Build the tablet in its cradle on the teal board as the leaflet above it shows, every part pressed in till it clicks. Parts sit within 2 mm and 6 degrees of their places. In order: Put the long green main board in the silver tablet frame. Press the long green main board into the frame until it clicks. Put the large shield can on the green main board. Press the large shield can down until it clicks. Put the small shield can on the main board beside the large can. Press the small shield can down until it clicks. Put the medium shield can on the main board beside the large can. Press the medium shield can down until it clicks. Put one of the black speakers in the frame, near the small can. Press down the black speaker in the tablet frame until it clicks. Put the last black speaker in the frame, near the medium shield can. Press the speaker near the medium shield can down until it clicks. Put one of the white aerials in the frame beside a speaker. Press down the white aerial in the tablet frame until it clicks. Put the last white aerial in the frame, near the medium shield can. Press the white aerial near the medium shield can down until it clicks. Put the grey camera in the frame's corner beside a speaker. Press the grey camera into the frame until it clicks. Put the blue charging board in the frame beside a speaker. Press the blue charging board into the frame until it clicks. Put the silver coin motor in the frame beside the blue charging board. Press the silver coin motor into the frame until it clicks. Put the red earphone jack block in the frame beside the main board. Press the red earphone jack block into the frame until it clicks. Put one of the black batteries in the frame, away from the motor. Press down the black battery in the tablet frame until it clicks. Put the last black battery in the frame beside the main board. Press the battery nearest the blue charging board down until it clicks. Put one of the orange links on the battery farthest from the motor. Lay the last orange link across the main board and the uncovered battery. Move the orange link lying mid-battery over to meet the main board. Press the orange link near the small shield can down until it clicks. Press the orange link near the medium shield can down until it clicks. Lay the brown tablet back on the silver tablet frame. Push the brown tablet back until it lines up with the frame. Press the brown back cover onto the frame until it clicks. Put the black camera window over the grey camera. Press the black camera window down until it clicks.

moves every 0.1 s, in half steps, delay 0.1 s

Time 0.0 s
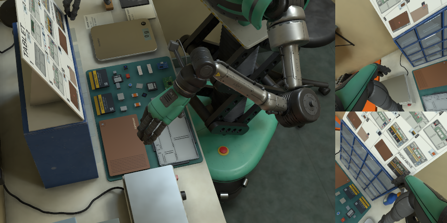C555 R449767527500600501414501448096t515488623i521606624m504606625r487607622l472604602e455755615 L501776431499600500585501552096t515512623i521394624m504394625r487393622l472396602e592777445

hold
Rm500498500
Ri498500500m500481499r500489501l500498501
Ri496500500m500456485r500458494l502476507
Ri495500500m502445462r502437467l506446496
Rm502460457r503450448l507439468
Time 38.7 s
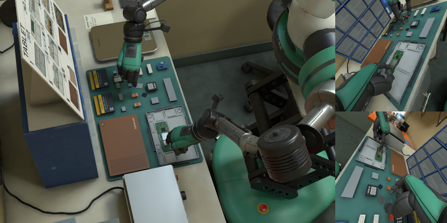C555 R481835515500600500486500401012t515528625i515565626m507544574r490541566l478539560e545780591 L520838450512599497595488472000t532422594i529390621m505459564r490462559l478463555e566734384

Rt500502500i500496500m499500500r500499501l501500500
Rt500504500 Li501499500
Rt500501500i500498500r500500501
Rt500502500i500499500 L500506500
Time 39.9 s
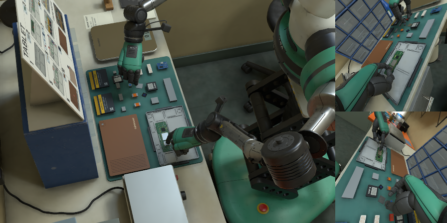C555 R481835515501600500486500401005t515533624i516561626m507544574r490540566l479539560e545780591 L520839450508600499596492472000t532422594i529391621m505459564r490462559l478463555e568737382

L498496499
L499498502
hold
hold
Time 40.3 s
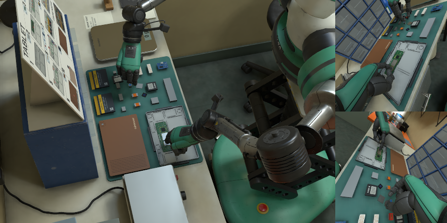C555 R481835515501600500486500401005t515533624i516561626m507544574r490540566l479539560e545780591 L520839450512599497595487472000t532422594i530388621m505459564r490462559l478463555e566734384

hold
Li500501501
R504504499500498500500
R516508496 Li499502501
R518516497500498500500 Li499501500
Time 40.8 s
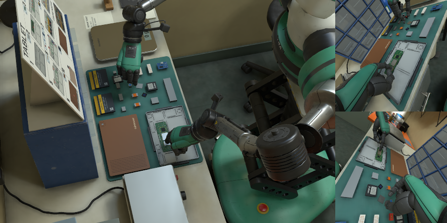C555 R482836514501600500487500401005t515533624i516561626m507544574r490540566l479539560e546780591 L520839450513599497595487472000t532422594i530389621m505459564r490462559l478463555e566734384

R509526498
R502526501 Li499502501
R500520500 Li499503501
R500512500
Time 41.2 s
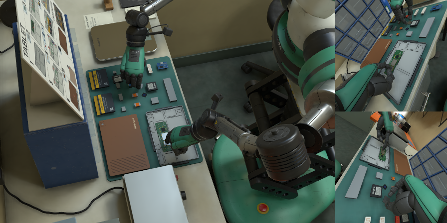C555 R483841514501600500487500401005t515533624i516561626m507544574r490540566l479539560e547782591 L520839450513599497595487471000t532422594i529389621m505459564r490462559l478463555e566734384

Li499503501
Ri500501500 Li499503501
Li499504502
hold
Rt499505500i500495500
hold
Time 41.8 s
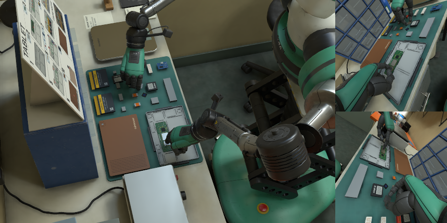C555 R483841514501600499487500401003t515534625i516559626m507544574r490540566l479539560e547782591 L520838450513599497595487471000t532422594i529389621m505459564r490462559l478463555e566734384

Rt500506500i501494500
Rt500506499i501492499
Rt500506499
hold
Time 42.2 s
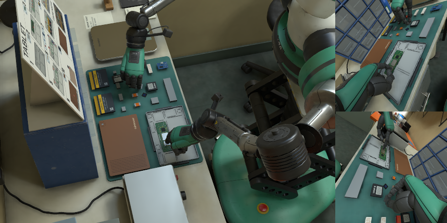C555 R483841514501600499487500401000t515538625i516554626m507544574r490540566l479539560e547782591 L520838450513599497595487471000t532422594i529389621m505459564r490462559l478463555e566734384

Rt501505498i501494498m500500499r500500499l500500499 Li499504501
Rt501508497i502491497m500500497r500500497l500500497
R499502502
R501496502i501492497m500500497r500500497l501500497 L502502499i498504501
R502486501m500500497r500500497l501501497 Li498505501
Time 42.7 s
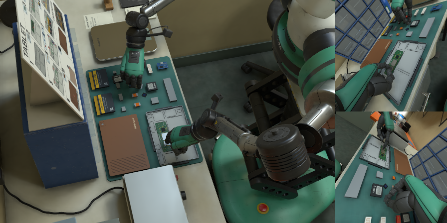C555 R483841514501600500487500401000t515538624i517554626m507544571r490540563l479539557e547782591 L520839450513599497595487471000t532422594i529389621m505459564r490462559l478463555e566734384

R500472500e495484509
R500470500m500500497r500500497l500500498 Li499505502
R500482500m500500497r500500497l500500498
R500496500500500500500
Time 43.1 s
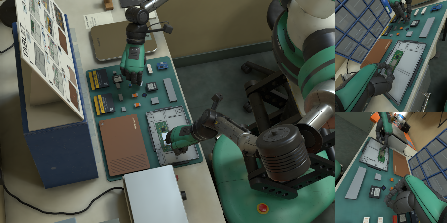C555 R483836514501600500487500401000t515538624i516554626m507544567r490540560l479540554e546780592 L520838450513599497595487471000t532422594i528390621m505459564r490462559l478463555e566734384

Rm500500497r500501498l500501499
hold
R506496485500508500500 L501494498i500504502
R517490461500522500500m500501500r499502499l500501499 L501480498
R529488441502536501500 L510468492i500501501
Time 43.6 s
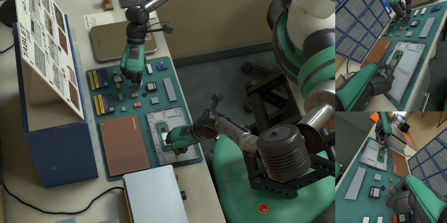C555 R485835511501600500480500402000t515538624i516554626m507544564r490541558l478541552e546780592 L520837450513599497595486472000t532422594i528394623m505459564r490462559l478463555e566732384

R534492429502552501500 L529464479i501497499
R538496421499560502500 L542468462
R539498419499564502500 L550476447i501497498
R539500419500564500500 L550486439
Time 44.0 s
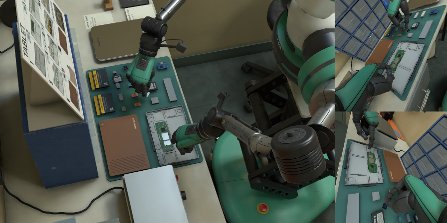C555 R492834495501600501443501418000t515538624i516554626m507545565r490543557l478542552e546784589 L528830442513599496595487472000t532422594i529391622m505459564r490462559l478463555e579729377

R537502419500564500500 L548490432
R539506419499564502500 L538494436
R538508421499564502500 L527498447
R534512430502558501500 L514500464
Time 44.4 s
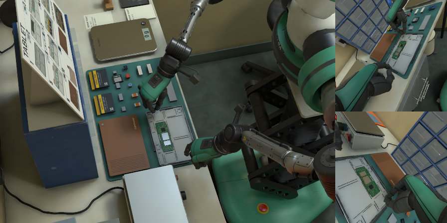C555 R499835480501600499415500447000t515538624i516554626m507545565r490543557l478542552e545795572 L535829431513599497595487472000t532422594i529390621m505459564r490462559l478463555e599731369

R525516447502548501500
R517514467502532501500
hold
R502502499
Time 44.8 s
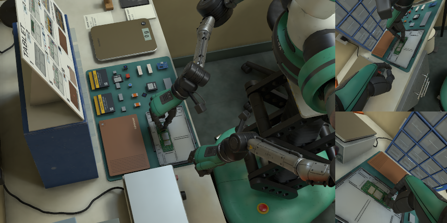C555 R504838470500600500403500475000t515538624i516554626m507545565r490543557l478542552e546800560 L536829427513599496595486472000t532422594i529390621m505459564r490462559l478463555e601731369

hold
R500500500500500500500
R498502499
R498508501
